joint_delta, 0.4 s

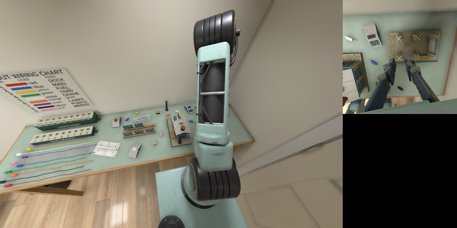R joints 7 42 -30 88 24 55 -57, 522 -260 182, 1 -1 -100, 22 -98 2, 24. Torso joints 411. Base. Head -11 52. Camera -6 120 740, 60 -12 -79, -20 -98 0

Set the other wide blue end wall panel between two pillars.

R388421534621456446468500 B500500500
